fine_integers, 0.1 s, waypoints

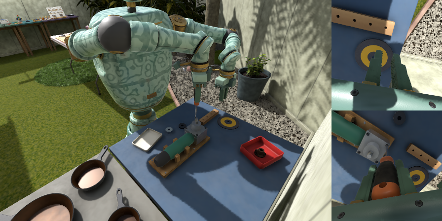R 405 69 207, 1 -1 -100, -77 63 -1, 29. L 390 274 114, 1 0 -100, -11 99 0, 16. Base. Camera 830 -385 585, -67 46 -58, 60 80 -5
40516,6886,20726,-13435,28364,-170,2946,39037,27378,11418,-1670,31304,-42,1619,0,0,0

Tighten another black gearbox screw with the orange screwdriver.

40555,6870,20329,-5912,30856,-179,0,39089,27398,11452,-1600,31401,-23,1619,-1,-2,4
